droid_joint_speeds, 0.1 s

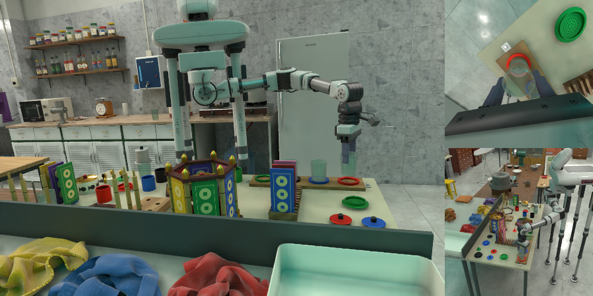R joints -95 96 101 79 82 81 147, 576 501 105, 0 1 -100, 77 -64 0, 57. Torso joints 645. Base. Camera 1581 83 416, -97 -2 -24, 0 100 -8

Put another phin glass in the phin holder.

[0.02, -0.10, 0.07, -0.02, 0.08, -0.09, 0.00, 0.50, 0.000, 0.000, 0.000, 0.00]
